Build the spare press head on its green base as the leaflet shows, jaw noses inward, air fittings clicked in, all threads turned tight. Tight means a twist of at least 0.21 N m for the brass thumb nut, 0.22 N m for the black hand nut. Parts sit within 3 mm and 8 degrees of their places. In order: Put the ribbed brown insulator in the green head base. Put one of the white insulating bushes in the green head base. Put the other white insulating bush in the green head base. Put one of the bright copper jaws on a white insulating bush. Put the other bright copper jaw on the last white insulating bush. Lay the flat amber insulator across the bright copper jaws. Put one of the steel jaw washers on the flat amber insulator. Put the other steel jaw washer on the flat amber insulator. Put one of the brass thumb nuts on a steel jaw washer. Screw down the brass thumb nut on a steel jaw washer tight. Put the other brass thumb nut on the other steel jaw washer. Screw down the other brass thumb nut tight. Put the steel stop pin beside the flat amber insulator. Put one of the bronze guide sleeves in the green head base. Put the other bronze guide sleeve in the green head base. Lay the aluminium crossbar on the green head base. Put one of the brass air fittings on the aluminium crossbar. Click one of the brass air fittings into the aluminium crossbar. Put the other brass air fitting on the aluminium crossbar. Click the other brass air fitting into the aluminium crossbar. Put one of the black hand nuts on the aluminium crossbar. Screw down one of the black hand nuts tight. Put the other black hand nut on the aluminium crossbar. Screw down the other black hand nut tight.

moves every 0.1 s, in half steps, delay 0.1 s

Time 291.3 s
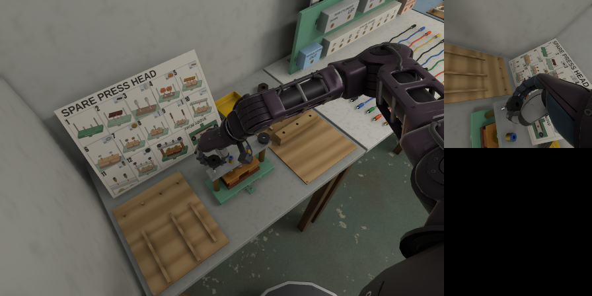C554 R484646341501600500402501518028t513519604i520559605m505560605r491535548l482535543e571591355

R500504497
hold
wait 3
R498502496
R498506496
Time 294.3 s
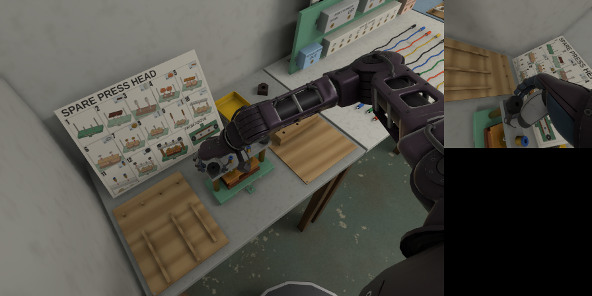C554 R484653340501600500401501517044t513511605i520568605m505568605r492534550l482535544e570594354

R496500499r500500502
R487500500r500500502l500500501
R478500495l500500501
R476500488r500500502l500500501
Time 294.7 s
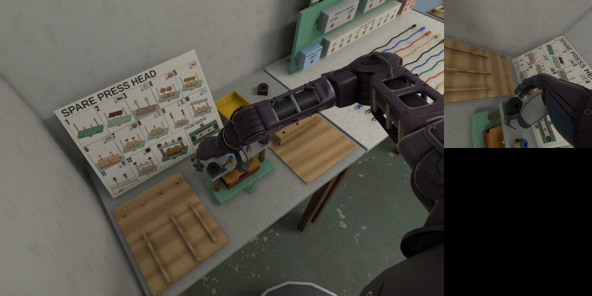C554 R482653340501600500401501517045t513510605i520568605m505568605r492534553l481533547e569594354

R474500484500500503500t500502500l501500501
R470500486t501506500r500500502l501500501
R467500493t502509500l500500501
R466500506500500500500t501512500l500500501
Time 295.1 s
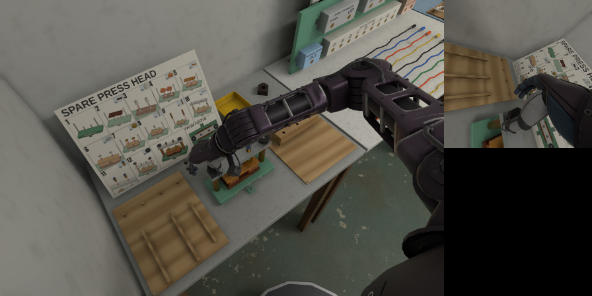C554 R477653338500600500401500517053t513502604i520568605m505568605r492534555l482533549e564597353

R470500517t498514499
R481500529t495514499
R496500533t492509499
R509500533t491503500
